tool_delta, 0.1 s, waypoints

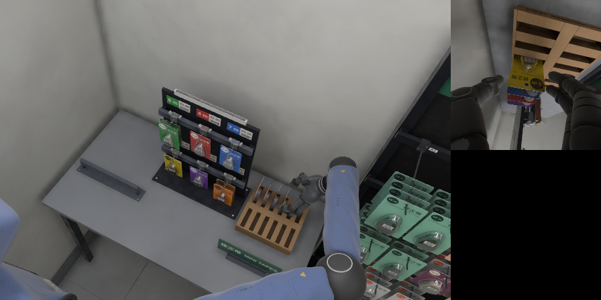R 352 1407 765, -46 86 21, -31 6 -95, 86, tips 0 -55 177, 15 54 178, -15 54 178. Base. Camera 1533, 6 82 56, 100 -8 0

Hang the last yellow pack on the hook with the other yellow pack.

R503501505500500500500t500500500i500500500m500500500 B500500500
